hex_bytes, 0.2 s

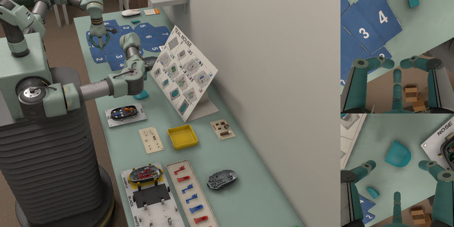R -162 1098 1343, 3 100 2, -82 4 -57, 100, tips 0 -58 147, 50 29 146, -50 29 147. L -357 1043 1567, 0 100 -1, 26 0 -97, 14, tips 0 15 132, 13 -8 132, -13 -7 133. Base. Camera 1175, 1 70 72, 100 -1 0

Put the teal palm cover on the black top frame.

8017FF8098008008004B6800800800800800800800800800800800800800800800E5D800800800800800800800800800800800800
